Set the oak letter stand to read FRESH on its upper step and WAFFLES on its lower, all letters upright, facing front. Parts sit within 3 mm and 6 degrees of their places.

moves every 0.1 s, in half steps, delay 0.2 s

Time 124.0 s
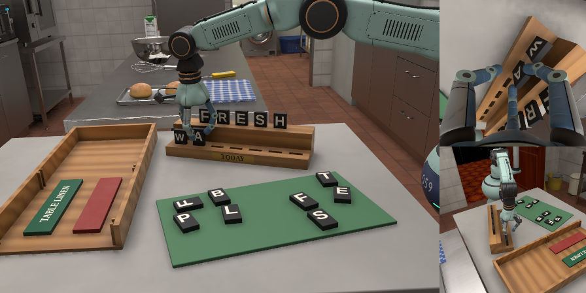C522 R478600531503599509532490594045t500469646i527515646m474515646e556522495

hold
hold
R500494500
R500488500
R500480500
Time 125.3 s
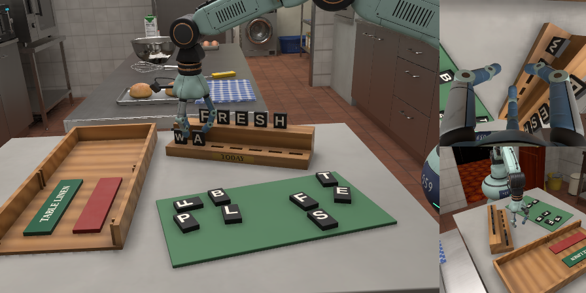C522 R476593509494600504553500585048t500468647i527516646m472516646e560502483

R492520372479546520500
R492520372478546517500
R493522376478542515500
R495524393480532512500
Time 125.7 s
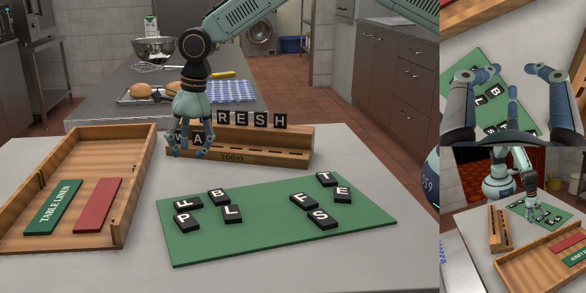C522 R474598480479598495577519561048t500468647i527516646m472516646e563495472

R495526411485524508500
R496528437489516507500
R499528460493510505500
R500520482496506501500
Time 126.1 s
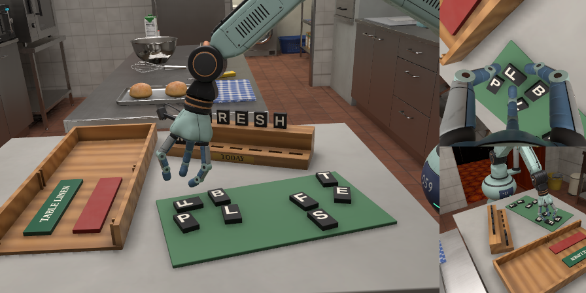C522 R473603458470595489587532538048t500468647i527516646m472516646e563494464

R501512494
hold
hold
hold
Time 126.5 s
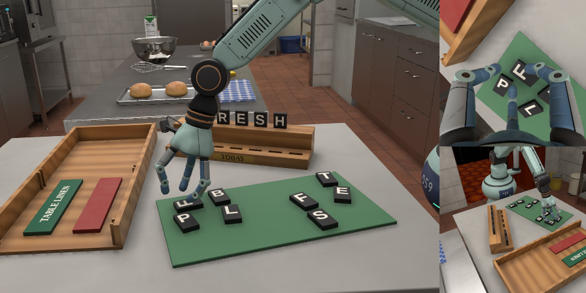C522 R473607454468594488588534534048t500468647i527516646m472516646e562496463

R502512502500502500500
R501524504
R501532504500502500500
R500530502
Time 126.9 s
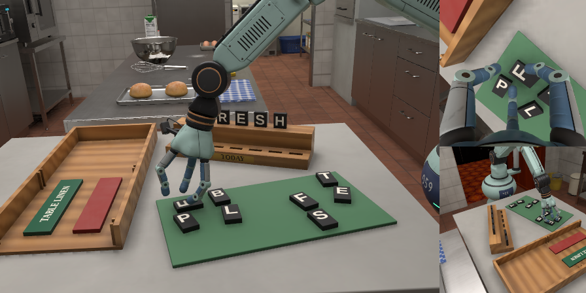C522 R473609455468594488588534533048t500468647i527516646m472516646e561497463

R500522500
R500512500
R502506500
hold
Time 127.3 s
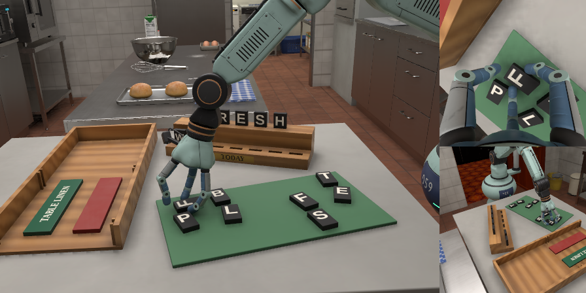C522 R473613455468594488588534533047t500468647i527516646m472515646e560500463

Ri501501501
Rm500502501
Rt500505500i497499501m504499501
R500502500i496499501
R498500500t500506500i496498500m505499500
Rt500501500i499500500m502500500
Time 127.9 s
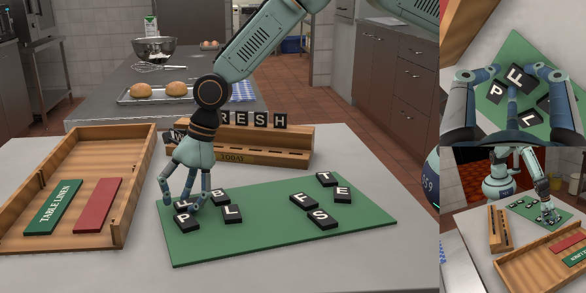C522 R473614455468594488588534533043t500471647i526514647m474514647e560499463

Rt500503499i495498498m506498498
Rt500506497i491496496m510495496
Rt500508497i488494495m512494495
R500496500t500505498
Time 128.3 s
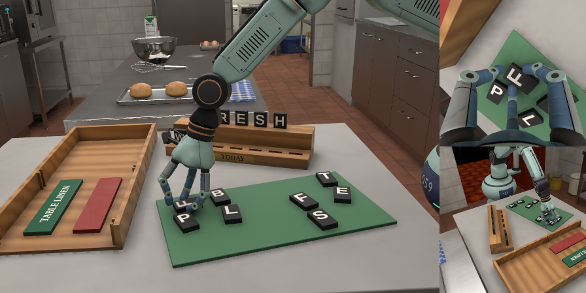C522 R473613455468594488588534533039t500474647i525513647m475513647e560500463

R502490500
R502480500
R504472500500498500500
R522466505500490500500
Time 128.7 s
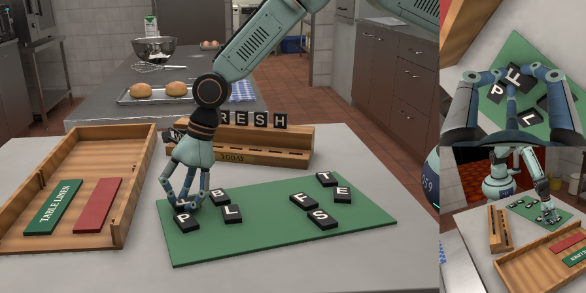C522 R473612455468594488588534533031t500481644i524510645m477510646e561498463

R545464510500478500500
R575472515500462500500
R596484518500450500500
R606494521500444498500
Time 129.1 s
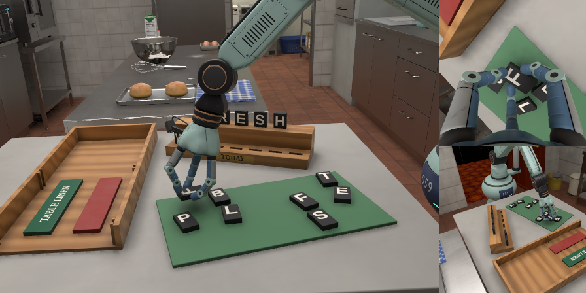C522 R478606456469594486585534540031t500481644i524510645m477510646e564492465

R606502521498444498500
R593510518498452498500
R575514515500462498500
R553522511500474498500
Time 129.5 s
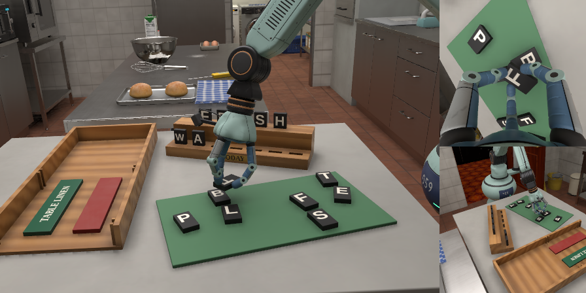C522 R502604460477594474560535572031t500481644i524510645m477510646e574480471

R532526506498484498500
R516528504500492498500
R506528501
R500522498
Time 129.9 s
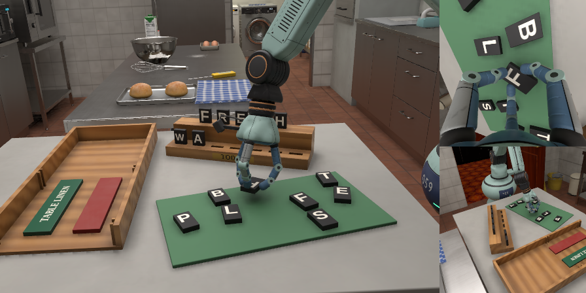C522 R513609462483594470547534581031t500481644i524510645m477510646e574480473

R498514500
hold
hold
hold
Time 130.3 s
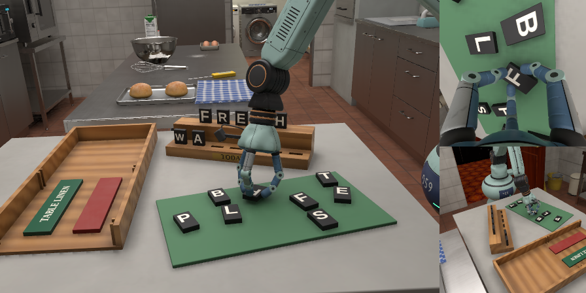C522 R513613462483594471546534582031t500481644i524510645m477510646e572483473

Rt500499500i491499497m509498497
Rt500494501i496501499m504501499
Rt500489503i502505501m498505501
Rt500489503i504506501m496506501
Ri503506501m496506501
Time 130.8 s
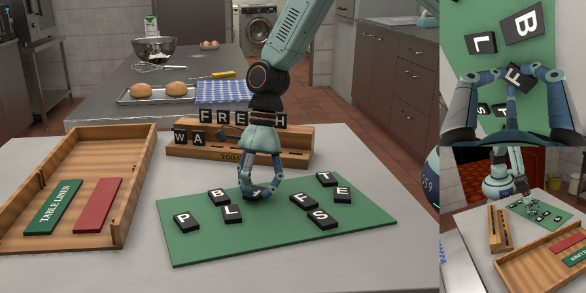C522 R513613462483594471547534582036t500476645i525511646m476511646e572483473

hold
Ri501501500m499501500
hold
hold
hold
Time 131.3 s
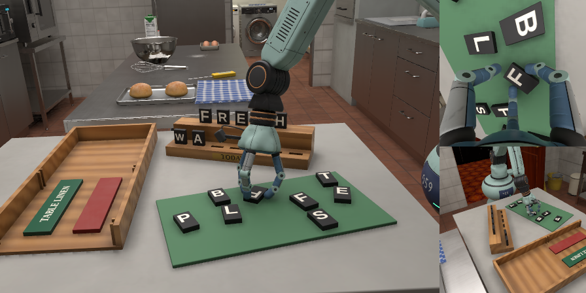C522 R513613462483594471547534582048t500469647i528516647m472516647e572483473

R500494500
R500488500
R500480500
R500476500500496502500
R502480498508478503500
R505488495517456506500
